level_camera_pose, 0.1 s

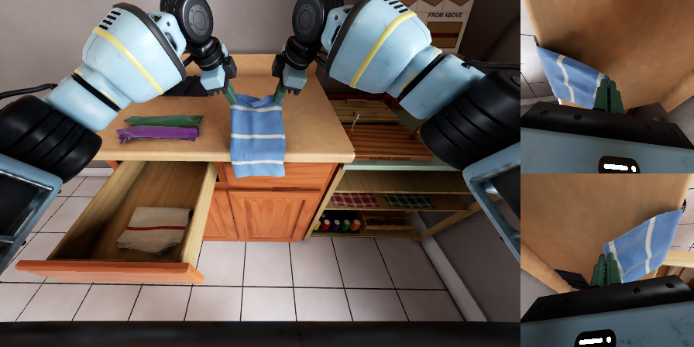R 50 235 504, -27 90 35, 1 37 -93, 2. L -81 237 502, 26 90 35, 4 -37 93, 2. Base. Head 0 49. Camera 1257, 0 75 66, 100 0 0
R513559376473590535501537407002 L480559375526590535504463593002 B500500500 E500500

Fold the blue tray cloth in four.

R513559380473589537501539408000 L480559379526589537504461592000 E501500
